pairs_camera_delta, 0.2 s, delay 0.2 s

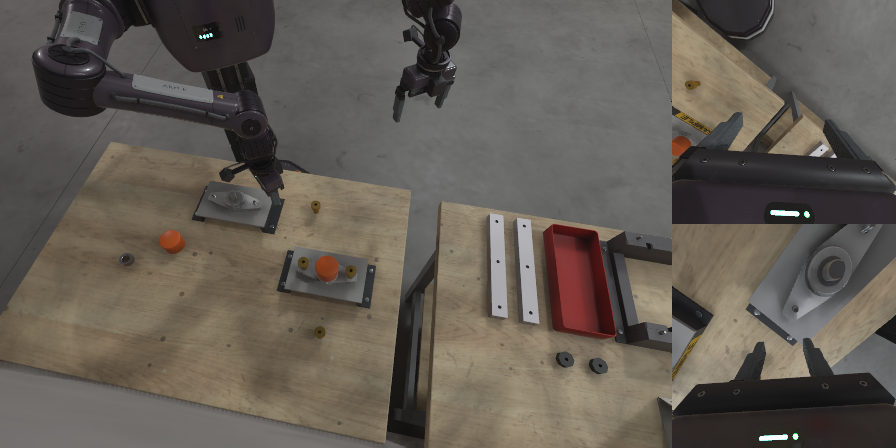R -181 -84 945, -2 46 89, -57 -73 37, 51. L 203 -284 851, -2 46 89, 91 -36 20, 110. Base. Camera 896, 1 -46 -89

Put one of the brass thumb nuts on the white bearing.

R: position x=+76 y=+5 z=+4 rotation rx=+0.5 ry=-15.3 rz=-29.7 | L: position x=+0 y=+0 z=+0 rotation rx=+0.0 ry=+0.1 rz=+0.0 | base forward=+0 left=+0 turn_left=+0.0
